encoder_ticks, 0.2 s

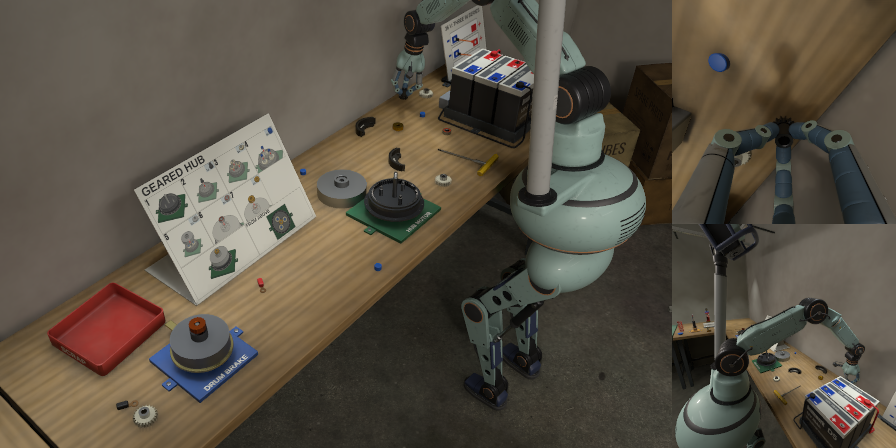R joints 8 48 76 6 39 -24, 623 -82 52, 16 2 -99, 97 20 16, 14, tips 0 -15 146, 13 8 146, -13 7 146. Torso joints 278. Base. Camera -760 1411 1133, 59 -50 -63, -66 -75 -1
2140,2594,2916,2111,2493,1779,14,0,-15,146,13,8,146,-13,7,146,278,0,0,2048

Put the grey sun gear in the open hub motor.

2115,2515,3019,2092,2434,1804,0,0,-4,141,-2,-1,138,1,-1,138,278,0,0,2048
